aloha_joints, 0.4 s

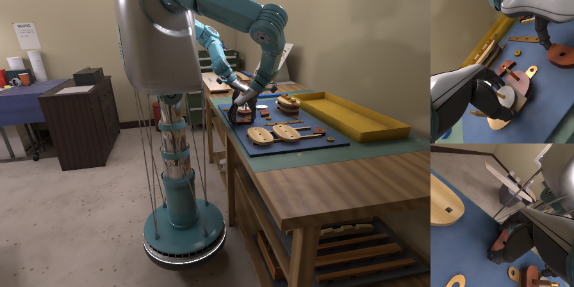R joints 67 43 -112 94 104 -68 -121, 261 -228 889, 0 0 -100, -96 27 0, 59, tips 16 9 124, 21 78 125, 4 89 125. L joints 62 3 -115 94 16 -66 94, 335 -85 898, 0 0 -100, -89 45 0, 64, tips 15 -7 125, 21 -86 126, 4 -86 125. Torso joints 467. Base. Camera -218 -1164 1266, 32 85 -41, 93 -37 -5
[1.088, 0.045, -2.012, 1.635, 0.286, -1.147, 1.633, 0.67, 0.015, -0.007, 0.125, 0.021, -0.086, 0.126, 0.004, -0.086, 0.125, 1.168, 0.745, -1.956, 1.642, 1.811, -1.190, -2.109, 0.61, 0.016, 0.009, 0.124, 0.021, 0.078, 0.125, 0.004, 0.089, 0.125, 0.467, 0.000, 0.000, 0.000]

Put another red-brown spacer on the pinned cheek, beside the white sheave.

[1.183, 0.077, -1.948, 1.794, 0.380, -1.253, 1.606, 0.67, 0.015, -0.006, 0.125, 0.021, -0.087, 0.126, 0.004, -0.086, 0.125, 1.204, 0.775, -1.949, 1.704, 1.816, -1.214, -2.076, 0.46, 0.015, 0.020, 0.124, 0.021, 0.076, 0.124, 0.005, 0.079, 0.124, 0.467, 0.000, 0.000, 0.000]
